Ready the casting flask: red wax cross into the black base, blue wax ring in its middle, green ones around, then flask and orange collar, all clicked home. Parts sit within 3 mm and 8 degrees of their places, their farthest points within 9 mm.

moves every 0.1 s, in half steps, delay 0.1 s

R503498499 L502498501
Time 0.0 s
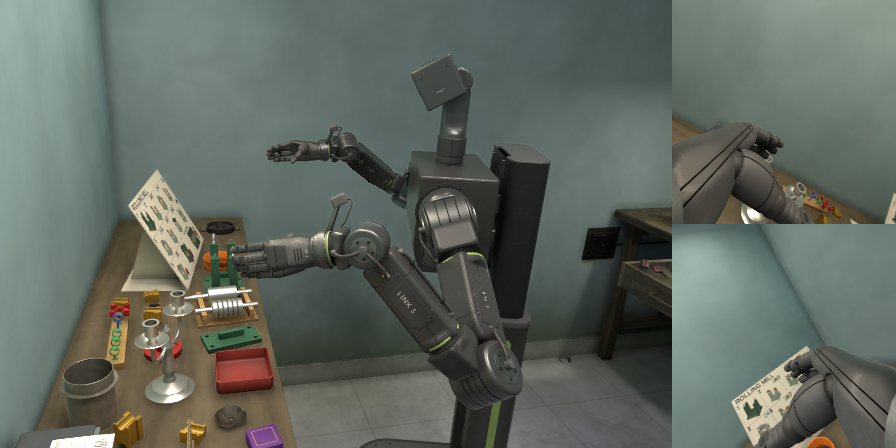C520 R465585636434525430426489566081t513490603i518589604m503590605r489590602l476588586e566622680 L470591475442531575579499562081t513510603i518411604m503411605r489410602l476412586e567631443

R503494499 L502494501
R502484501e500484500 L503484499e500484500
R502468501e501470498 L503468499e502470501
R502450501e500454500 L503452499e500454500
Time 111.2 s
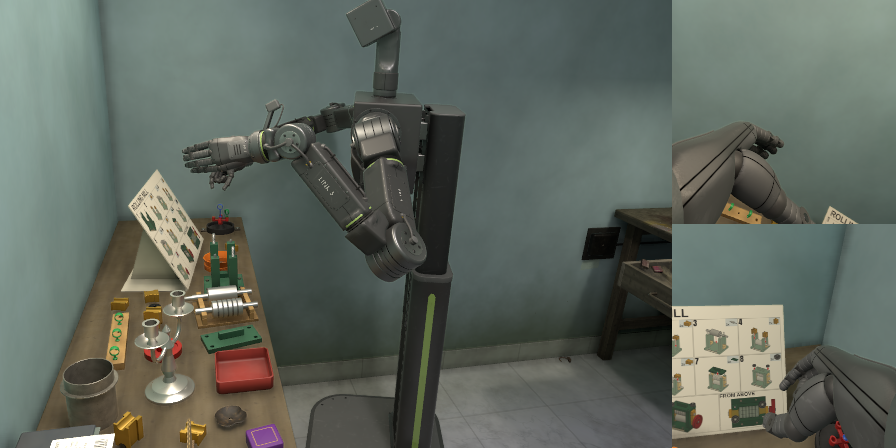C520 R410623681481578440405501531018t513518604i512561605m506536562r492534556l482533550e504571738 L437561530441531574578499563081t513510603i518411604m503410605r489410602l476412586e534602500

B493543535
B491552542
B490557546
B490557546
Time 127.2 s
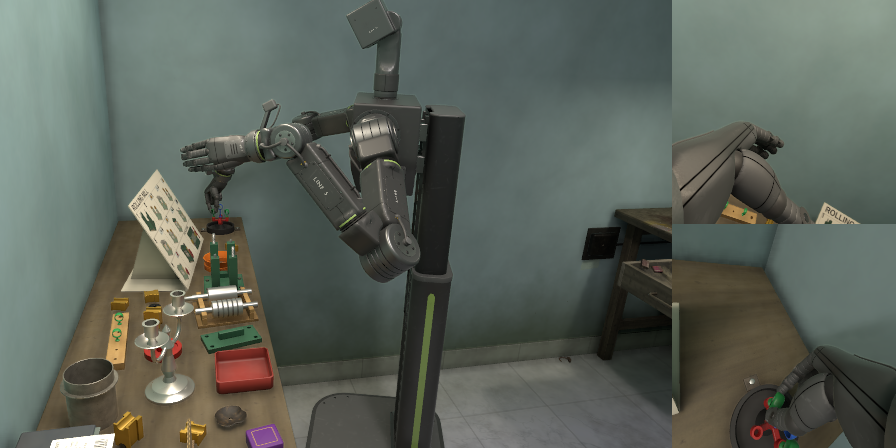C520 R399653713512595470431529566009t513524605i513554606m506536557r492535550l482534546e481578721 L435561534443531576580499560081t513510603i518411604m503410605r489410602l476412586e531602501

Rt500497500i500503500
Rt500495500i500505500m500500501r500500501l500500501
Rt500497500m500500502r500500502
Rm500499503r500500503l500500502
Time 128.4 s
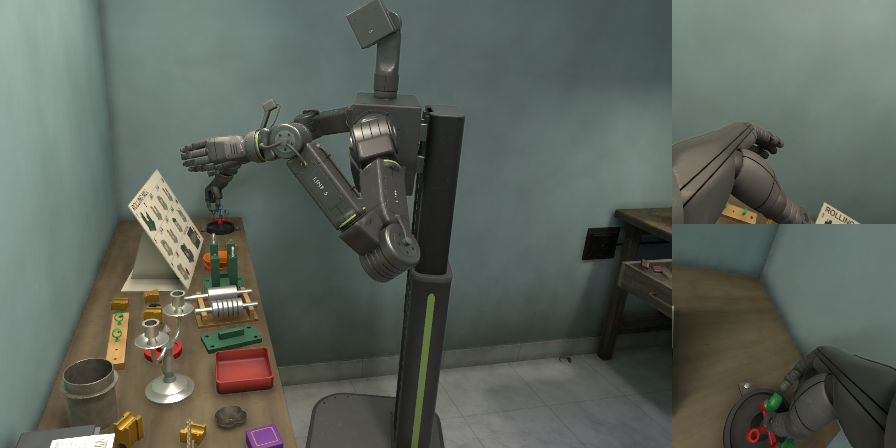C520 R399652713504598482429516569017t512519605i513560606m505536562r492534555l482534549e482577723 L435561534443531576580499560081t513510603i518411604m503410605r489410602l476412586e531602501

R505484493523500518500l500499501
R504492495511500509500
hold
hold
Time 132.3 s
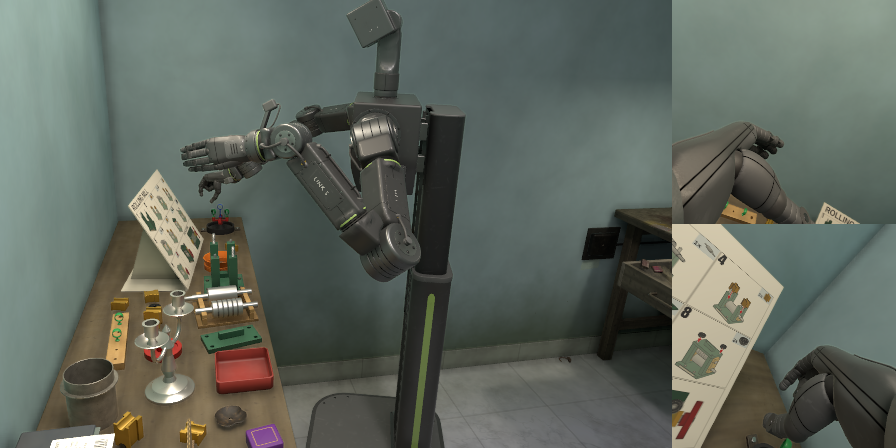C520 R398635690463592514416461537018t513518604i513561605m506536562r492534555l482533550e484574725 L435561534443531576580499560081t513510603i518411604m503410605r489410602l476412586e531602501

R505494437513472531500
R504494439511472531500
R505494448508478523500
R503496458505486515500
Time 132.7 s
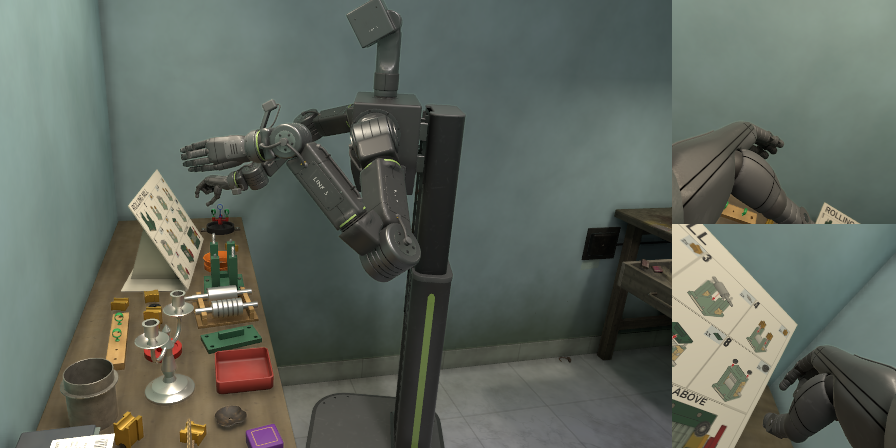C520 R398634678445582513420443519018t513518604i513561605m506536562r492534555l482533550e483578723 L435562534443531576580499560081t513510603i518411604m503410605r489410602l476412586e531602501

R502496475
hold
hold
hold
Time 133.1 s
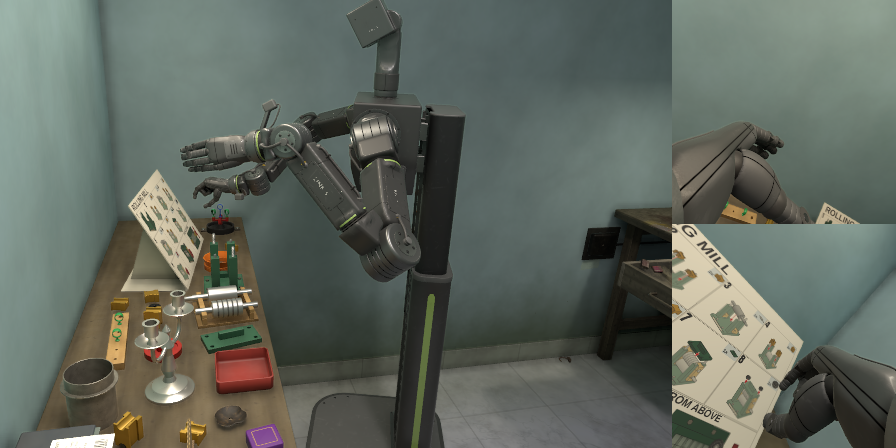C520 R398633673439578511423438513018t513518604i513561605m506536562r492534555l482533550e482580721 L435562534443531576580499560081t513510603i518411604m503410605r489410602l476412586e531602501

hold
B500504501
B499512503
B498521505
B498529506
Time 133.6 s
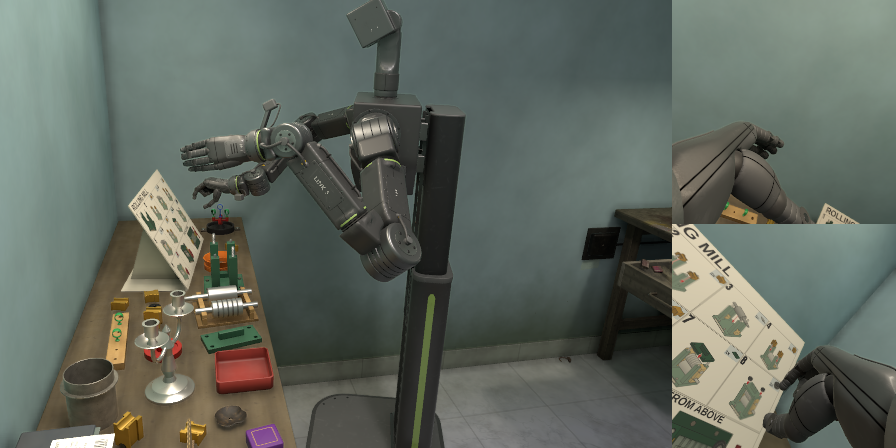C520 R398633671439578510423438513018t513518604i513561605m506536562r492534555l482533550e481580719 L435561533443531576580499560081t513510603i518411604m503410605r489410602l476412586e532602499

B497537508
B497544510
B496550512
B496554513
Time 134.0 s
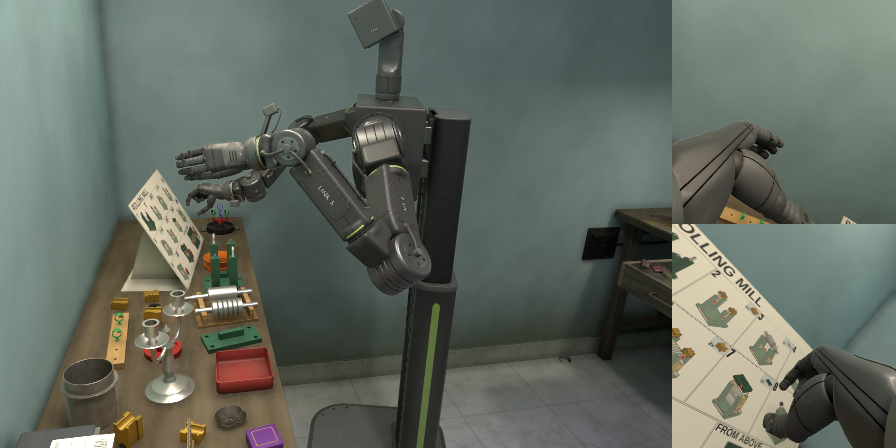C520 R396633648438578509423438510018t513518604i513561605m506536562r492534555l482533550e478580696 L438561511441531574578499563081t513510603i518411604m503410605r489410602l476412586e536602478

B495559513
B495562514
B494564515
B494564515
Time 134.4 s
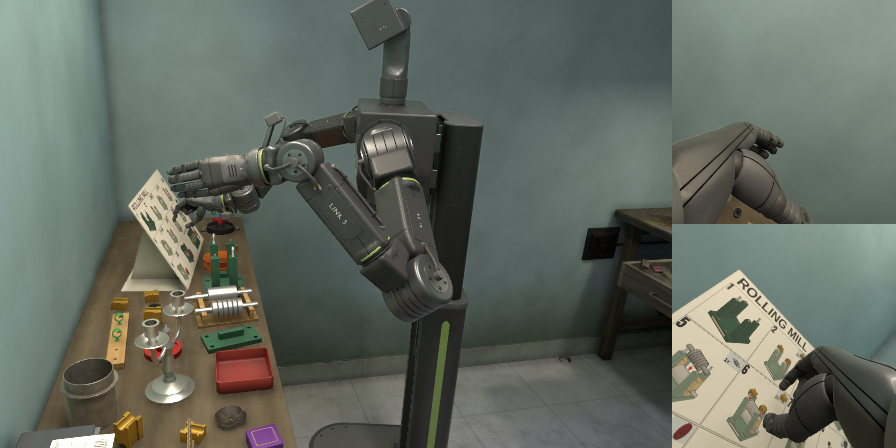C520 R395633621438578507422438508018t513518604i513561605m506536562r492534555l482533550e476580674 L442561485438531572576499565081t513510603i518411604m503410605r489410602l476412586e540602458

B495564515
B495562514
B495559513
B496555513
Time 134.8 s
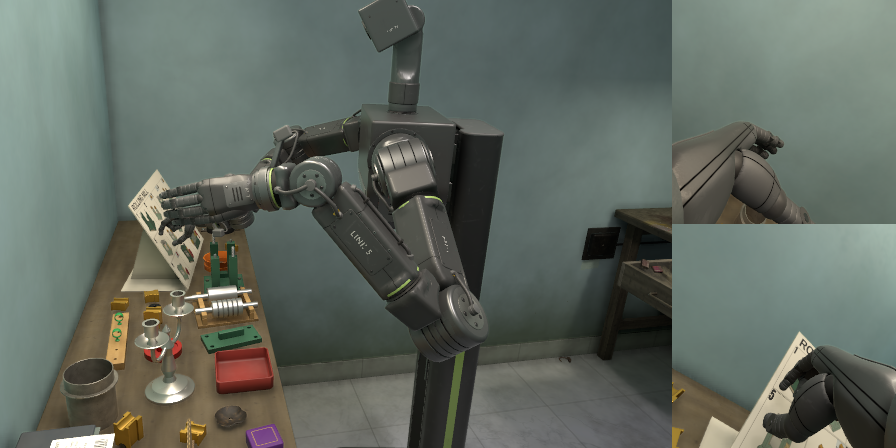C520 R395633586438578504422438504018t513518604i513561605m506536562r492534555l482533550e473580643 L448562452435531569573499569081t513510603i518411604m503410605r489410602l476412586e547602430

B496550512
B496544510
B497537508
B498530507
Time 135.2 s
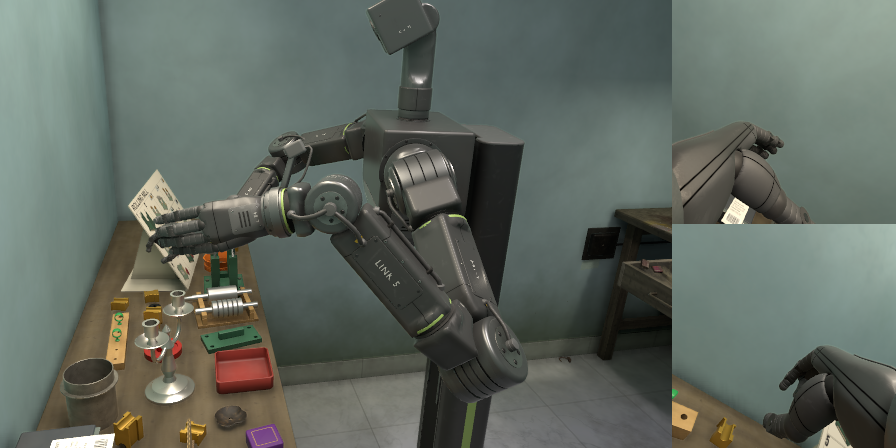C520 R397633558438578502422438501018t513518604i513561605m506536562r492534555l482533550e473580619 L454562426433531567570499571081t513510603i518411604m503410605r489410602l476412586e554602408

B499522505
B499513503
hold
hold
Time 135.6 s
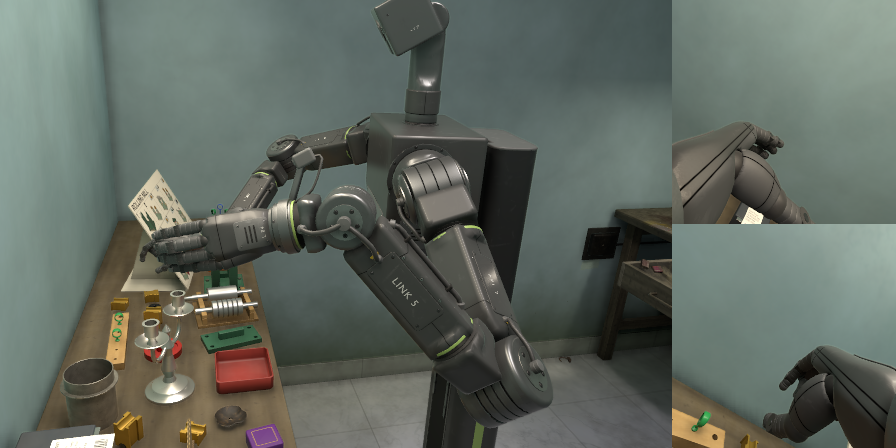C520 R398633546438578501422438500018t513518604i513561605m506536562r492534555l482533550e473580608 L457562415432531566569499572081t513510603i518411604m503410605r489410602l476412586e557602398

hold
hold
hold
hold
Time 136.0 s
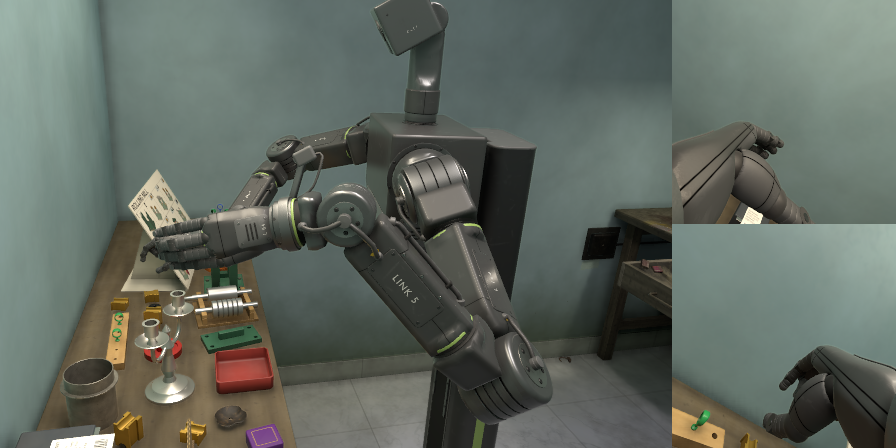C520 R398633547438578501422438500018t513518604i513561605m506536562r492534555l482533550e473580608 L457561416431531566569499572081t513510603i518411604m503410605r489410602l476412586e557602398

hold
hold
R501500503
R493508497501498498500
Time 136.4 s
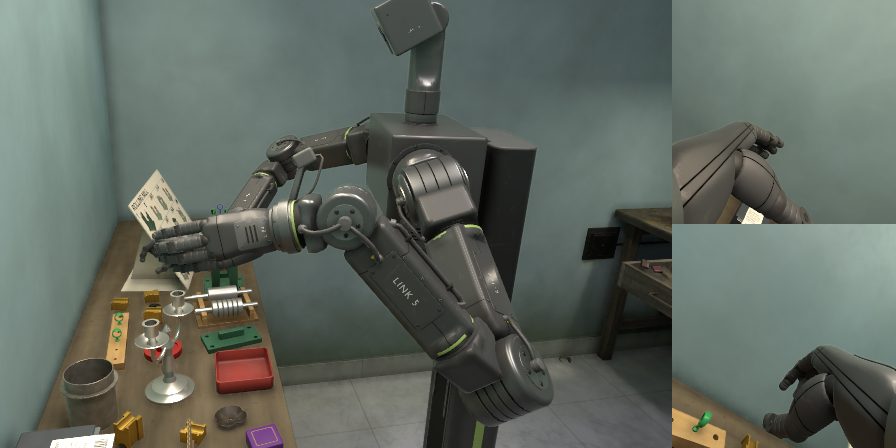C520 R398633546438578501422438500018t513518604i513561605m506536562r492534555l482533550e473580607 L457562415431531566569499572081t513510603i518411604m503410605r489410602l476412586e557602398

R483520489503496497500
R465540475509492493500
R447558465514486488500
R439572459515484485500e466520425
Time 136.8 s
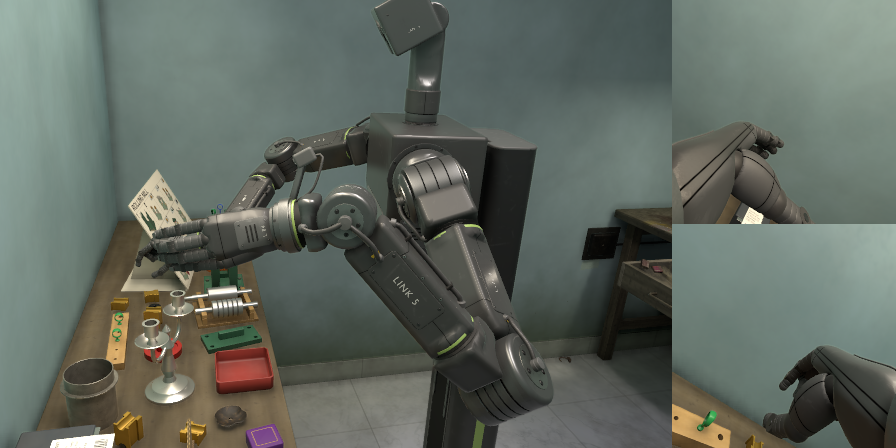C520 R395636544439579501421439497018t513518604i513561605m506536562r492534555l482533550e471581604 L457561415431531566569499572081t513510603i518411604m503410605r489410602l476412586e557602398

R443576461514486486500e470522420
R461566473510490491500
R482548486
R496528498
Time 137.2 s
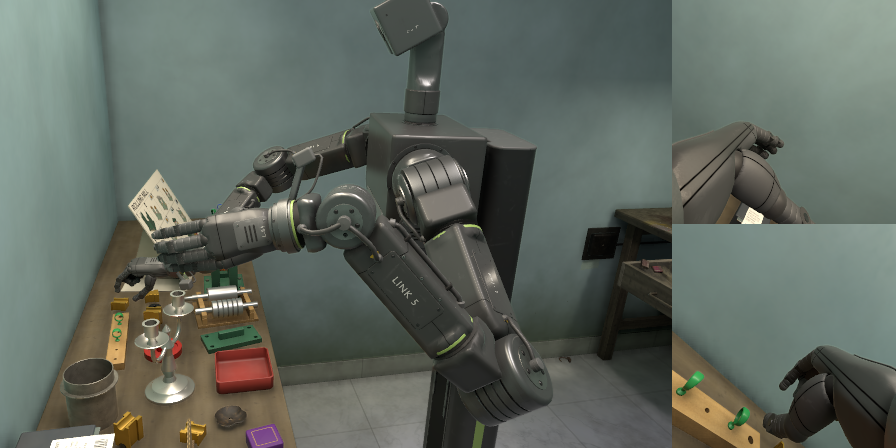C520 R384651537446584504417447484018t513518604i513561605m506536562r492534555l482533550e466586590 L457562415431531566569499572081t513510603i518411604m503410605r489410602l476412586e557602398

hold
hold
hold
hold
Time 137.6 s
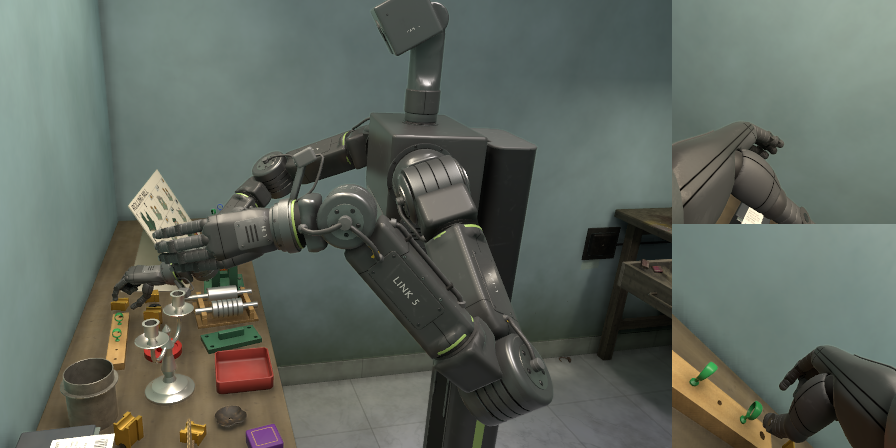C520 R384653537446584504417447484018t513518604i513561605m506536562r492534555l482533550e466587590 L457562415431531566569499572081t513510603i518411604m503410605r489410602l476412586e557602398

R502510501500494500500
R500520500500488500500
R494532500500486500500
R488538497500488500500
R486534498500492500500
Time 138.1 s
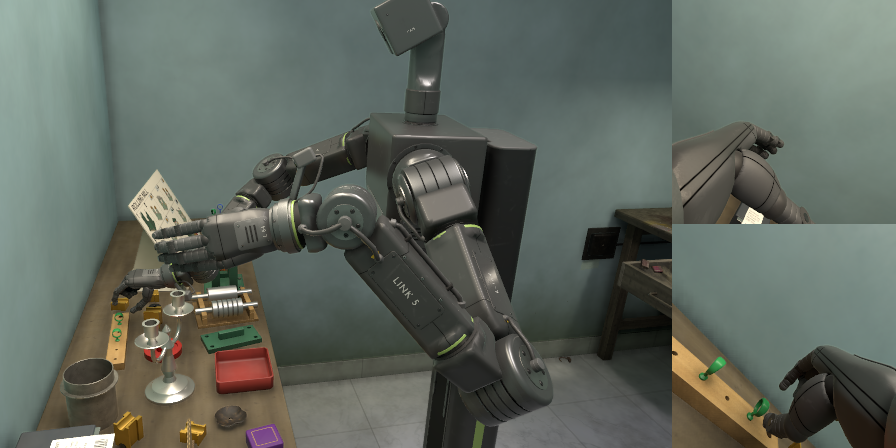C520 R383657537446584501418447479018t513518604i513561605m506536562r492534555l482533550e467589589 L457562415431531566569499572081t513510603i518411604m503410605r489410602l476412586e557602398

R488524497
R494512500
hold
hold
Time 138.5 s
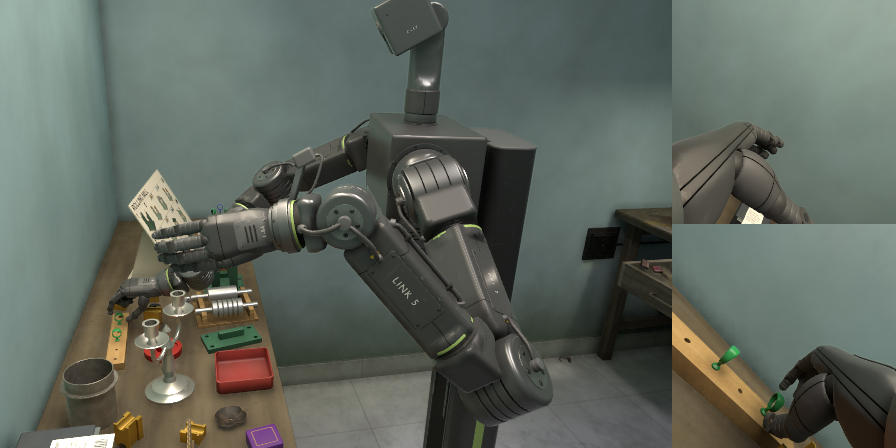C520 R381662536446584499418447476018t513518604i513561605m506536562r492534555l482533550e467593585 L457562415431531566569499572081t513510603i518411604m503410605r489410602l476412586e557602398

hold
Rt500503500i500498500
Rt500505500i500495500
hold
Rt500504500i500495500
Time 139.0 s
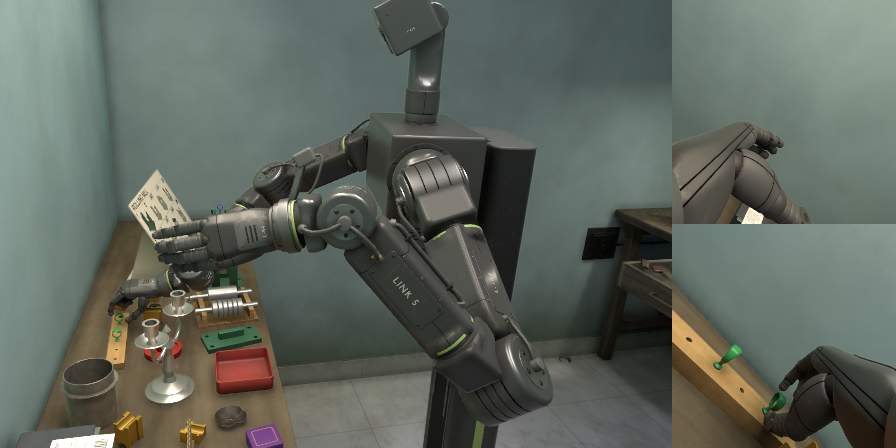C520 R381662536446584499418447476015t513520604i513559605m506536562r492534555l482533550e467593585 L457562415431531566569499572081t513510603i518411604m503410605r489410602l476412586e557602398

Rt500503500i500495500
Rt500503500i500495500
Rt500501500i500499500
Rt500503499i501496498m500500499
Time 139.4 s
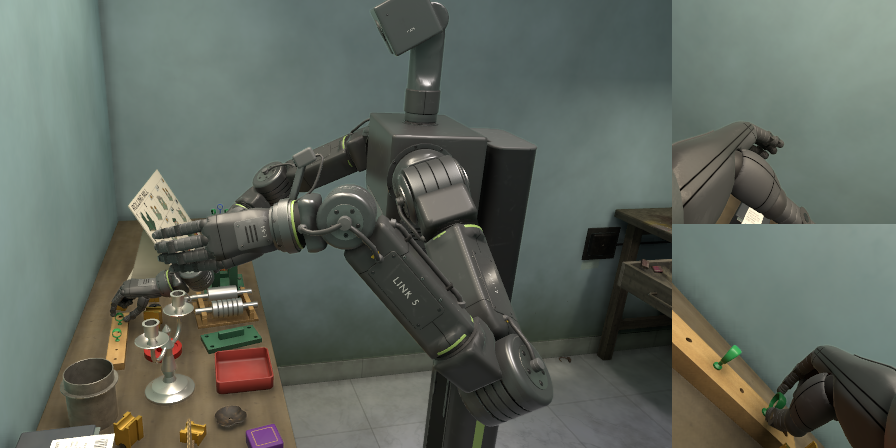C520 R381662536446584499418447476009t513524604i513554606m506536562r492534555l482533550e467593585 L457562415431531566569499572081t513510603i518411604m503410605r489410602l476412586e557602398

Rt500504499i501495498m500500498r500500498l500500498
Rt500505499i501494499m500500497
Rr500500497l501500498
Rm500500497l501501498
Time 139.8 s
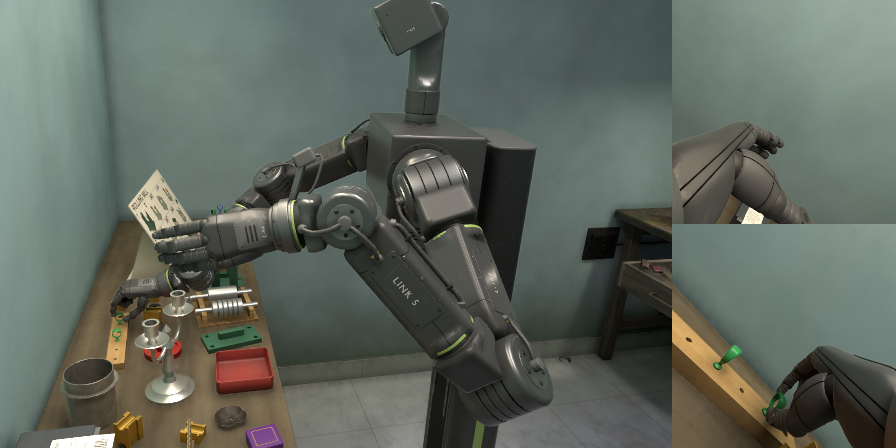C520 R381662536446584499418447476008t513524604i513553605m506536560r492534553l482533548e467593585 L457562415431531566569499572081t513510603i518411604m503410605r489410602l476412586e557602398

Rr500500498
Rm500500498
R501498503
R501490503t501505499r499501499l500500499
R501482503
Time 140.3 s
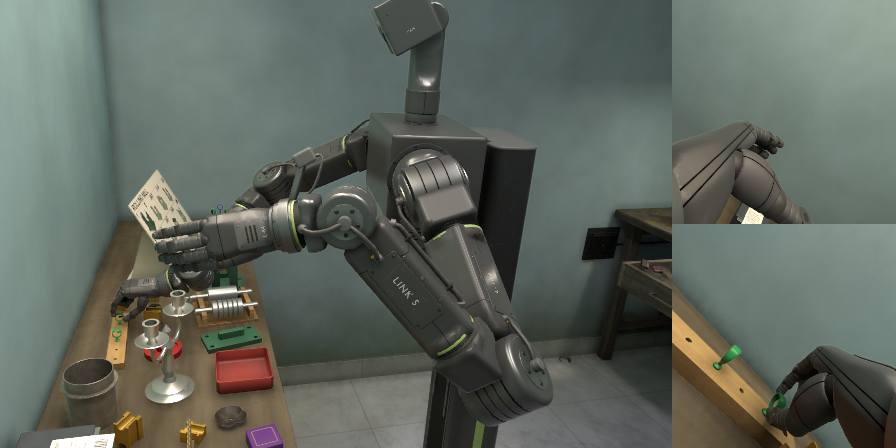C520 R381662536446584499418447476008t513524604i513553606m506536557r492534551l483534546e467593585 L457562415431531566569499572081t513510603i518411604m503410605r489410602l476412586e557602398

R503468503e492474514
R508456506
R523434518495502502500
R541420532491502507500
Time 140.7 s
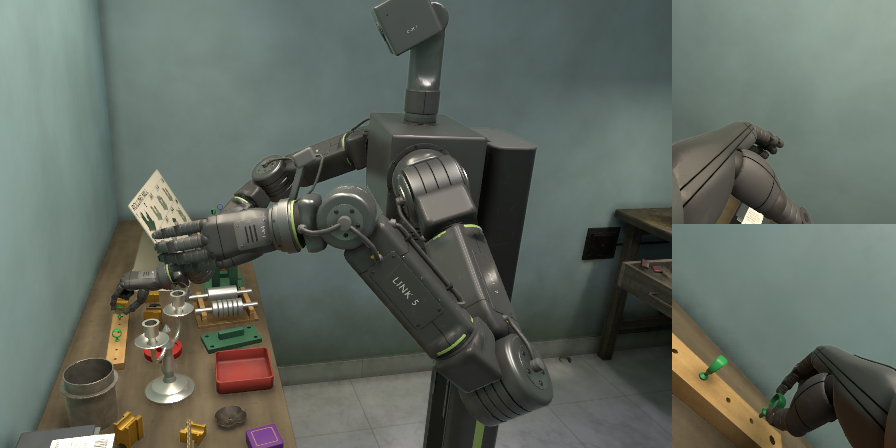C520 R382656536446584499418447476008t513524604i513553606m506536557r491535550l482534546e466589587 L457562415431531566569499572081t513510603i518411604m503410605r489410602l476412586e557602398

R557410546485502509500e527456596
R566408554485502511500e538456601
R570414555485504511500e547460595
R565424551485504509500e548470581
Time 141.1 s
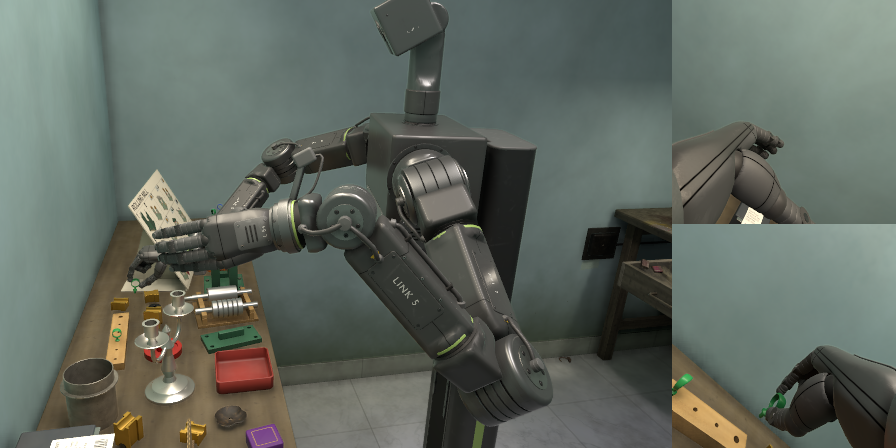C520 R391640544441581493421441482008t513524604i513553606m506536557r491535550l482534546e470581603 L457562415431531566569499572081t513510603i518411604m503410605r489410602l476412586e557602398

R549442538489502506500e540476560
R532460527e529482540
R518478514497500503500e514490519
hold
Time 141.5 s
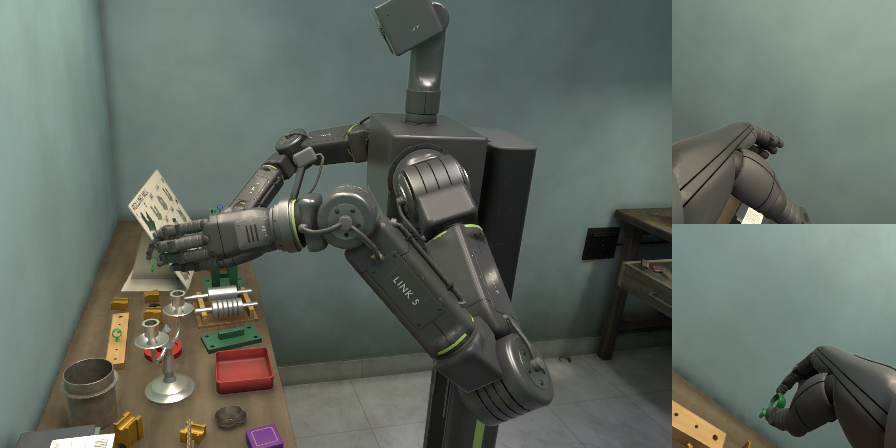C520 R399631550439578490423438487008t513524604i513553606m506536557r491535550l482534546e478577615 L457561415431531566569499572081t513510603i518411604m503410605r489410602l476412586e557602398

hold
hold
hold
B500495499
B501486497
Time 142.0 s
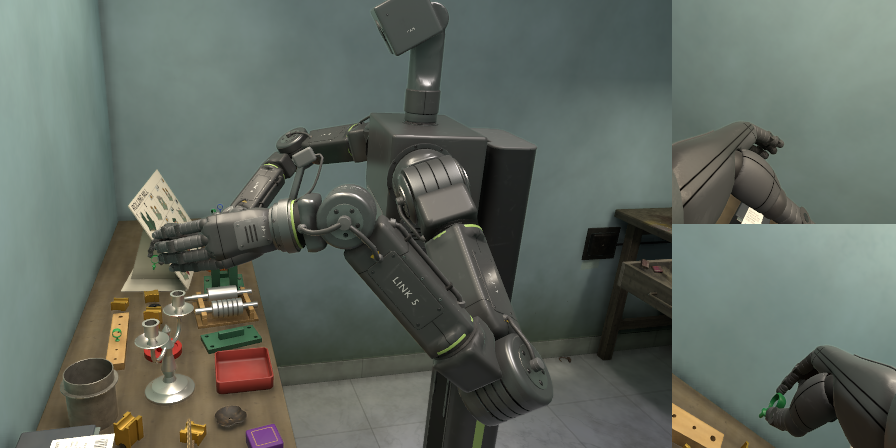C520 R400630550438578489423437487008t513524604i513553606m506536557r491535550l482534546e478576616 L457562415431531566569499572081t513510603i518411604m503410605r489410602l476412586e557602398

B501476495
B502467493
B502459491
B502451489
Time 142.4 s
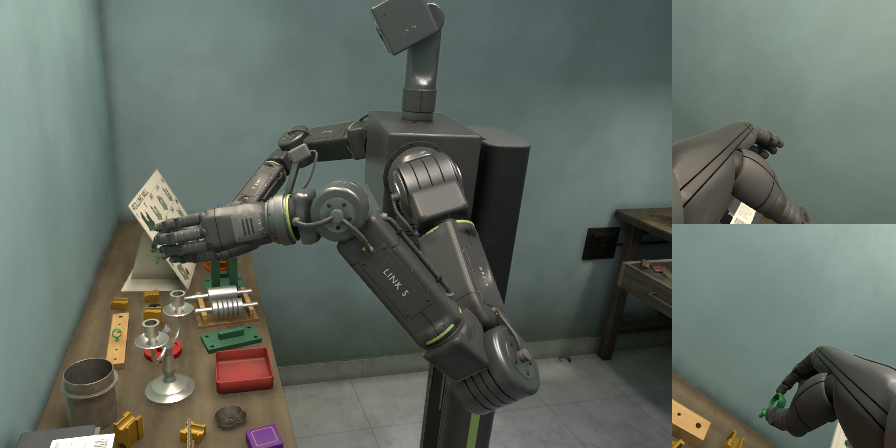C520 R399630561438578491423437488008t513524604i513553606m506536557r491535550l482534546e479576626 L454562425432531567570499571081t513510603i518411604m503410605r489410602l476412586e554602407

B502445488
B503440487
B503436486
B503433486
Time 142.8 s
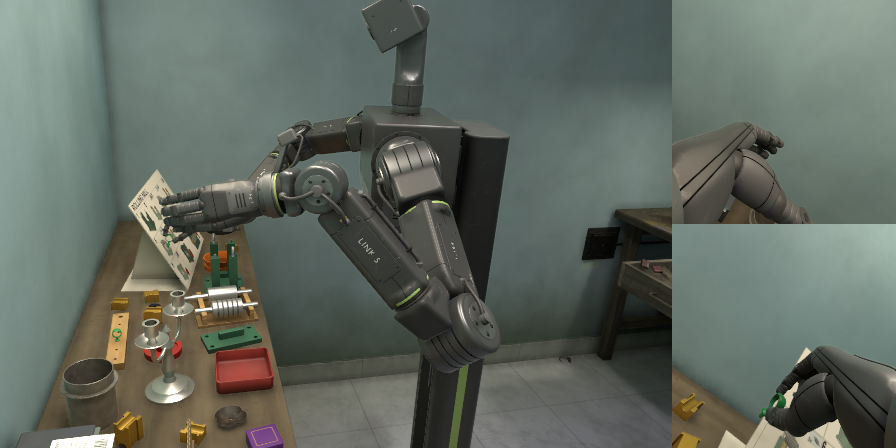C520 R398630590438578493423437491008t513524604i513553606m506536557r491535550l482534546e480576652 L449562452435531569573499569081t513510603i518411604m503410605r489410602l476412586e548602430

B503432486
B503433485
B502435485
B502438486
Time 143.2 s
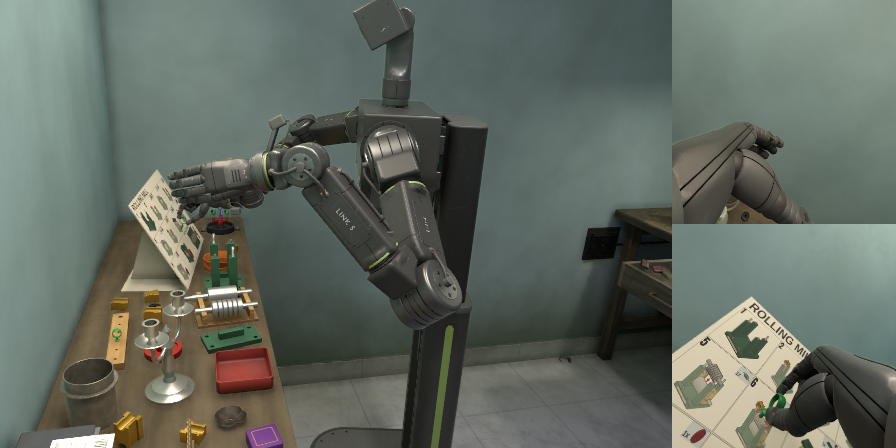C520 R398630626437578495422437495008t513524604i513553606m506536557r491535550l482534546e483576684 L442561486438531572576499566081t513510603i518411604m503410605r489410602l476412586e541602460

B502443488
B503449489
B502456490
B502463492
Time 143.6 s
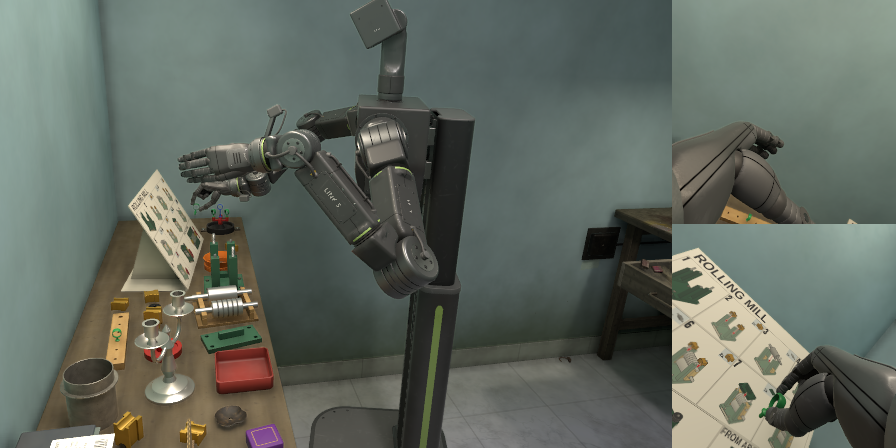C520 R400630657437578497422437498008t513524604i513553606m506536557r491535550l482534546e486576711 L439561516441531574578499563081t513510603i518411604m503410605r489410602l476412586e536602485

B501472494
B501482496
B501492498
hold
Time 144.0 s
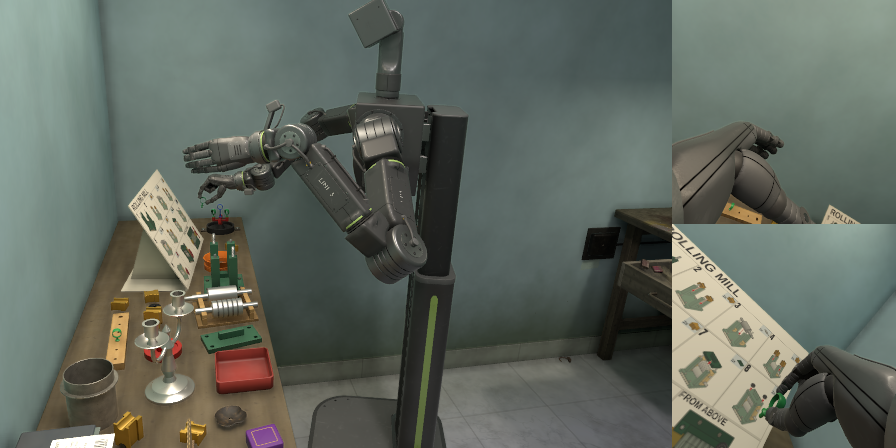C520 R401631673437578498422437499008t513524604i513553606m506536557r491535550l482534546e489576725 L437561531442531575579499561081t513510603i518411604m503410605r489410602l476412586e534602498

hold
hold
hold
hold
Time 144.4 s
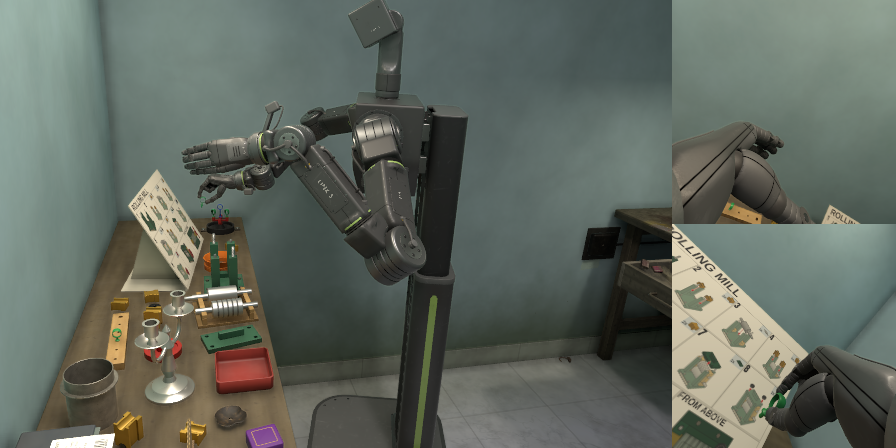C520 R400630672437578499422437499008t513524604i513553606m506536557r491535550l482534546e488576726 L437562530442531576579499561081t513510603i518411604m503410605r489410602l476412586e534602498

R504500512t502505499i500496499
R504502521501502498500
R507502544504506495500
R510504565506510492500
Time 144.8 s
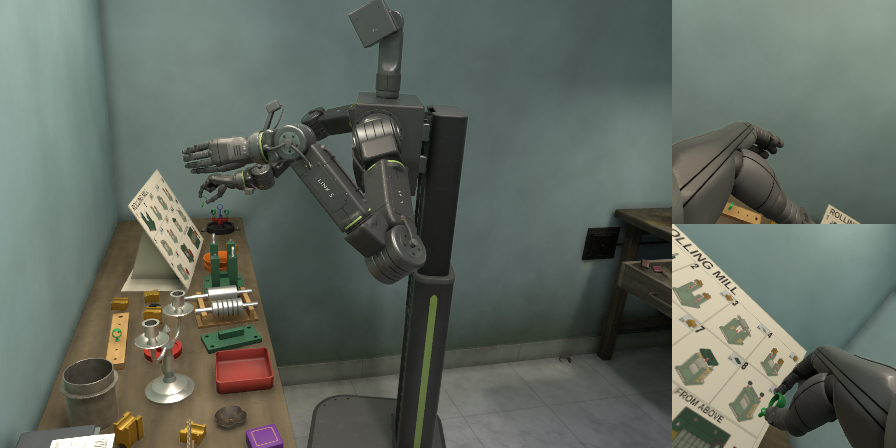C520 R401631674437578499422437499008t514524604i513553606m506536557r491535550l482534546e489576726 L437561530442531575579499561081t513510603i518411604m503410605r489410602l476412586e533602499

R513506588509512489500
R514510601511514485500e530474526
R513512608511516483500e530470526
R512518605511516483500
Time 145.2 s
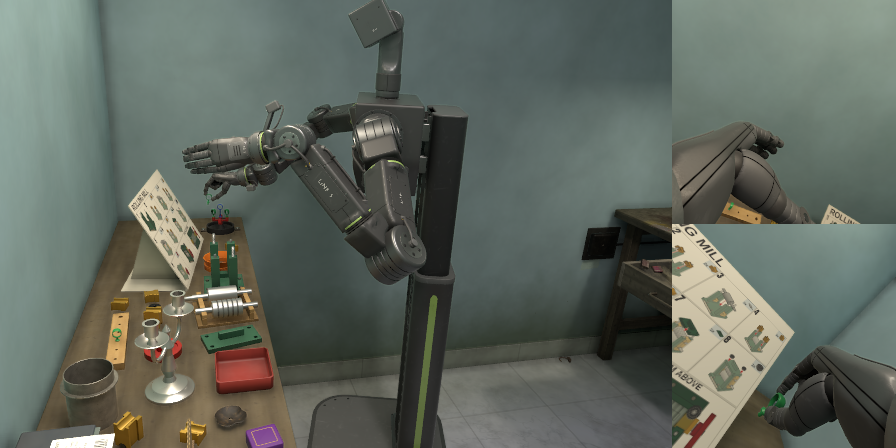C520 R403632690444582508417444502008t515524604i513553606m506536557r491535550l482534546e496572732 L437561530442531576579499561081t513510603i518411604m503410605r489410602l476412586e534602499

R513528588507512488500
R511538567t499505499
R507540540
R505534519
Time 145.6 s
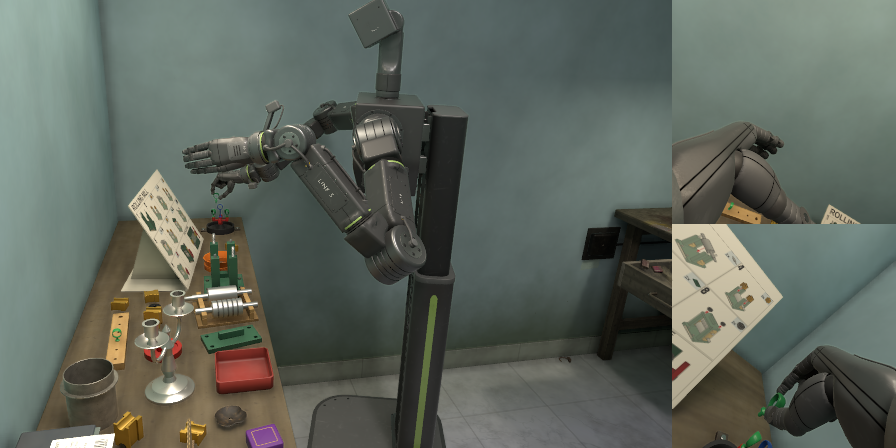C520 R405638705450586515414449506008t514524604i513553606m506536557r491535550l482534546e500572734 L437561530442531575579499561081t513510603i518411604m503410605r489410602l476412586e533602498

R502520505
R503508499
hold
hold
